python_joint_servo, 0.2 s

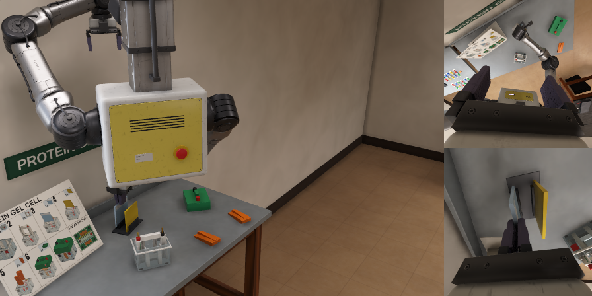R joints 43 1 -74 69 41 -85 102, 460 73 124, 0 0 -100, -62 -79 0, 5. L joints 131 23 -94 85 127 -105 66, 460 81 781, 1 0 -100, 0 -100 0, 94. Torso joints 539. Base. Camera -1279 226 1069, 87 -31 -38, -33 -94 1
right.servo_j([0.751, 0.009, -1.293, 1.212, 0.721, -1.485, 1.786])
right.gripper.move(0.005)
left.servo_j([2.292, 0.405, -1.637, 1.488, 2.218, -1.829, 1.145])
left.gripper.move(0.094)
torso.move(0.539)
base.move(0.000, 0.000, 0.000)

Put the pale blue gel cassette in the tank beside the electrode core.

right.servo_j([0.776, 0.034, -1.272, 1.323, 0.743, -1.575, 1.801])
